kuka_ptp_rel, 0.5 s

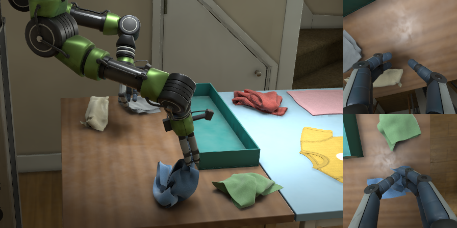R joints 29 -5 83 41 -89 50, 432 -314 119, 27 0 -96, 1 -100 1, 0, tips 0 -7 146, 12 3 148, -12 3 147. L joints -12 -19 98 38 -85 69, 313 108 123, 10 0 -99, -42 -91 -5, 34, tips 0 26 145, 12 -25 147, -12 -25 147. Torso joints 835. Base. Camera 127 -1543 788, 18 90 -39, 98 -18 4

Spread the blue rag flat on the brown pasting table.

R: PTP_REL {A1 -1.44, A2 -7.62, A3 16.07, A4 1.49, A5 -3.73, A6 3.95}
L: GRIP(34.4)
